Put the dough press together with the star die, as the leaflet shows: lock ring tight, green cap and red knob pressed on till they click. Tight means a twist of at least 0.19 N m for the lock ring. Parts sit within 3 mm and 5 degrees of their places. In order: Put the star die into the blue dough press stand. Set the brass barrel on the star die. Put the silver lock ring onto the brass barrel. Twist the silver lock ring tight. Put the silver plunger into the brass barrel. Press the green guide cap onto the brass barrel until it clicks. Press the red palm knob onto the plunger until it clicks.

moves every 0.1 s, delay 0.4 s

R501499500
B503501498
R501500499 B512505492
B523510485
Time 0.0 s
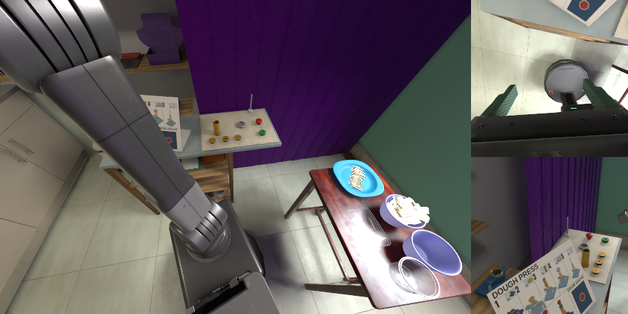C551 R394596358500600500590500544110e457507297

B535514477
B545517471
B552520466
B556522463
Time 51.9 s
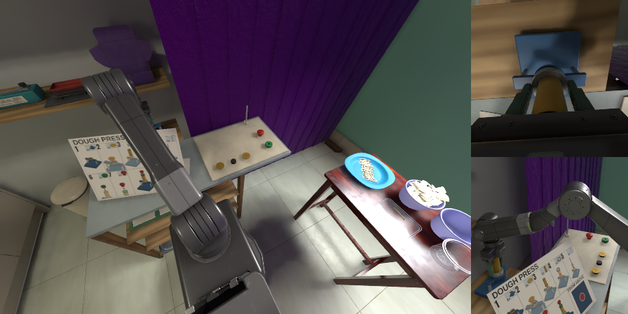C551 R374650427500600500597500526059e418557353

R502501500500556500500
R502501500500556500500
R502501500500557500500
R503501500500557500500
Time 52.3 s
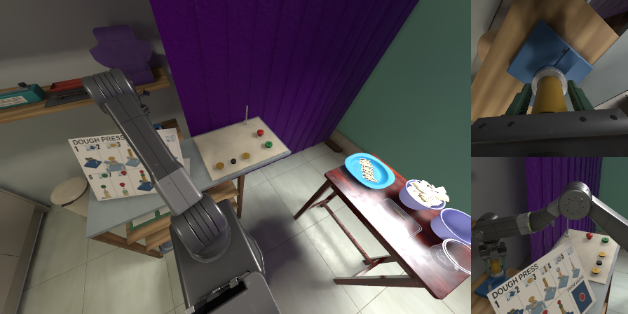C551 R374650427500600500583500445059e418557353

R503501500500557500500
R503501500500557500500
R503501500500553500500
R503501500500533500500
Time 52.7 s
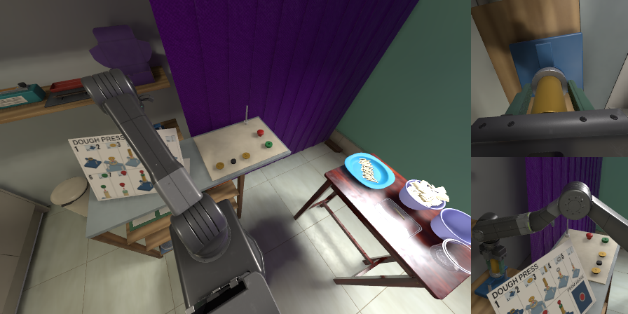C551 R374650427500600500515500401059e418557353

R502500500500513499500
hold
hold
R503500500500500500510
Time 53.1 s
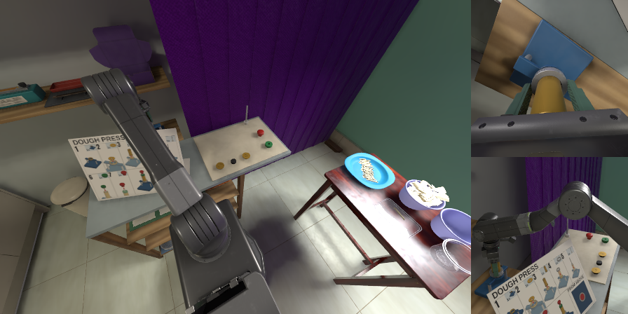C551 R374650428499600500442500419059e418557352

hold
hold
hold
R502500499
hold
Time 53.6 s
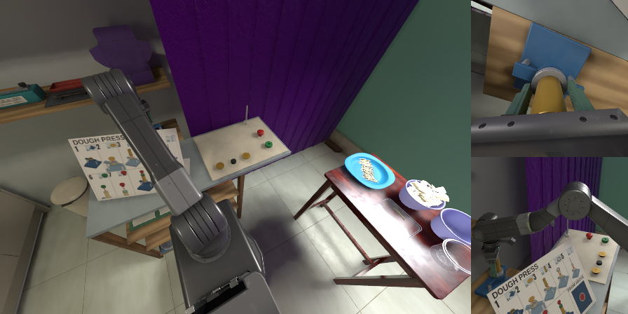C551 R374650428500600500438500422059e418557353

R500499499500496500500
R500499500500477500500
R501498499500456500500
R501498499500447500500
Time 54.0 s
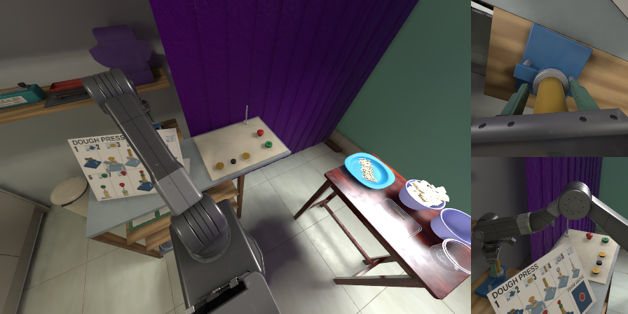C551 R374650427500600500438500422069e418557352

R501498499500445500500
R501500500500445500500
R501499500500445500500
R501499499500444500500
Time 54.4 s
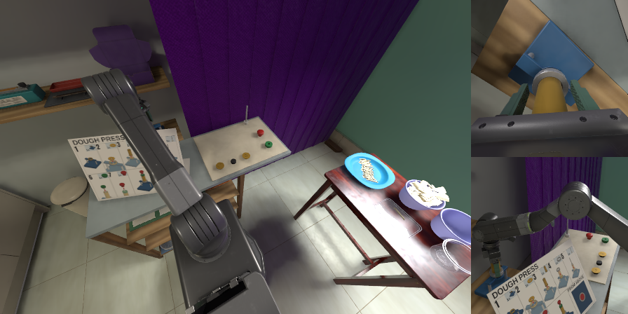C551 R374650427500600500487500401069e418557352

R501499499500444500500
R501499499500445500500
R501499500500445500500
R501499499500445500500
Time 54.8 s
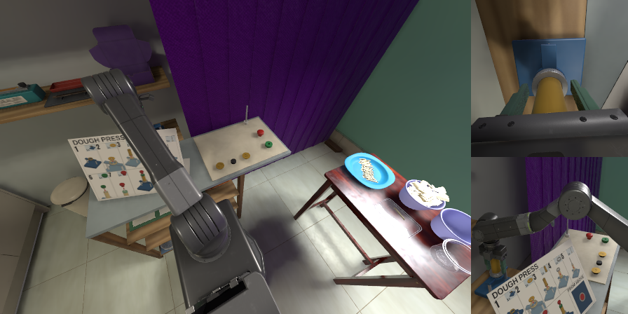C551 R374650427500600500564500423069e418557352

R501499499500445500500
R501499499500445500500
R501499500500444500500
R501499500500444500500
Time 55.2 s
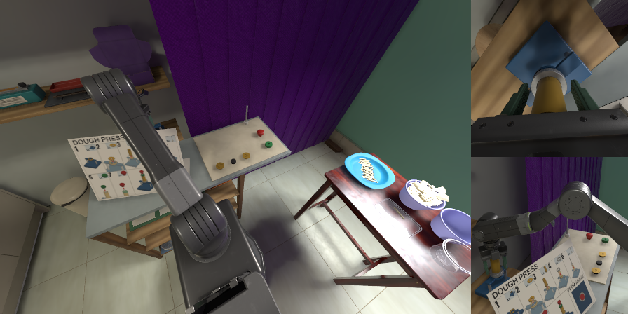C551 R374650427500600500600500495069e418557352

R501499499500445500500
R501500499500445500500
R501499499500445500500
R501499499500445500500
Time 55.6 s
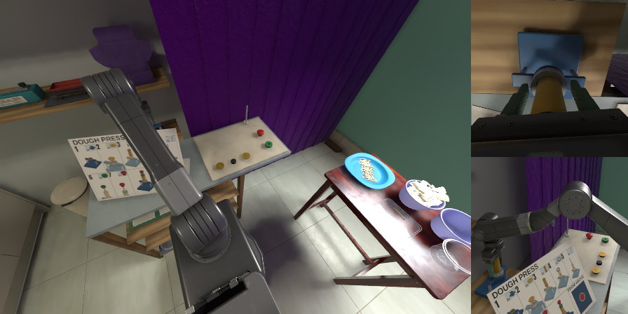C551 R374650428500600500571500571069e418557352

R501499499501448500500
R501499500501467500500
hold
hold
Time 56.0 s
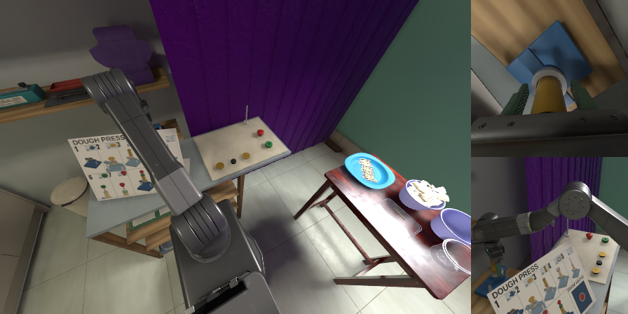C551 R374650427500600500507500600069e418557353

R501500499500500500494
hold
hold
R501499499500500500494
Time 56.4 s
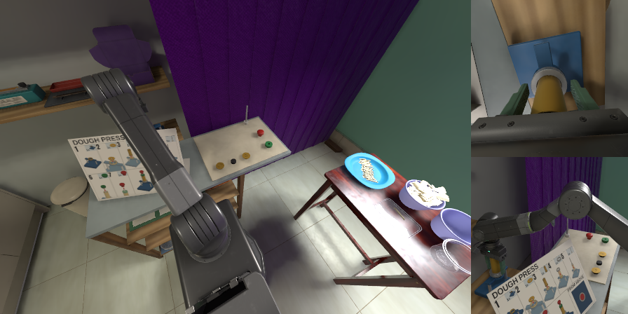C551 R374650428500600500468500595069e418557352

hold
R501499499500500500494
hold
hold
R501499499500504500500
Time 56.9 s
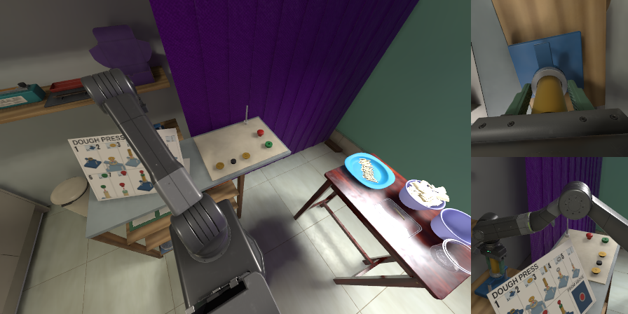C551 R374650427500600500468500595059e418557352

R501499499500523500500
R501500500500544500500
R501500500500553500500
R501500500500555500500
R501500500500555500500
R501500500500555500500
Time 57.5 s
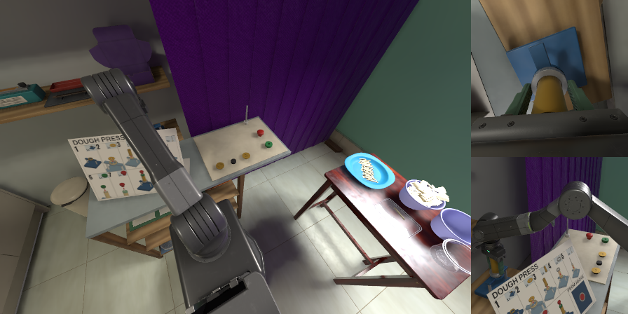C551 R374650427500600500501500600059e418557352

R501500501500556501500
R501500501500556501500
R501500501500555500500
R501500501500555500500
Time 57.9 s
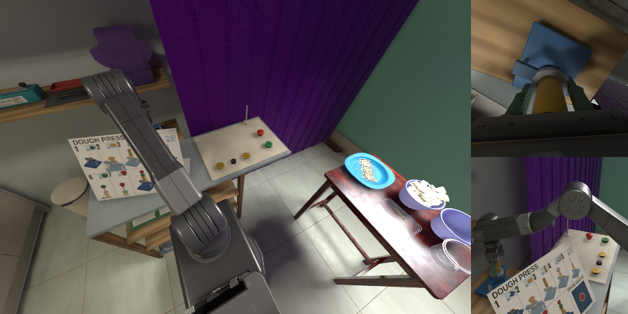C551 R374650427500600500573500568059e418557353

R502500501501555501500
R502500501501555500500
R502500501501556500500
R502500501501556500500
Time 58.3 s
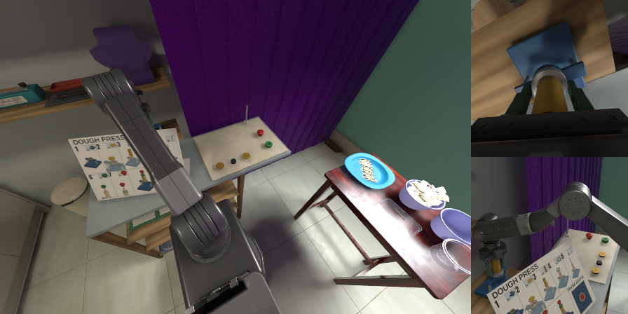C551 R374650427500600499600500492059e417557353

R503500501500555500500
R503500501500553500500
R503500501501544500500
R503500500501534500500
